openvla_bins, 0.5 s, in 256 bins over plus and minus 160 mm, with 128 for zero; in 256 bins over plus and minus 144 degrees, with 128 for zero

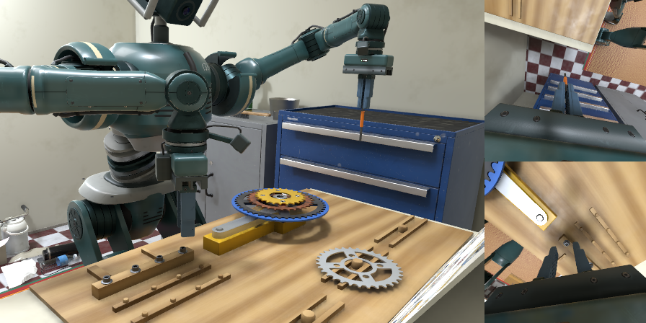R -90 99 652, -3 97 23, 28 23 -93, 30. L 309 -147 1046, -4 97 23, -76 -18 62, 4. Base. Camera 321, 4 -97 -23

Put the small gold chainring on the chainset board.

183 103 180 128 116 125 214 128 128 128 128 128 128 1 128 128 128
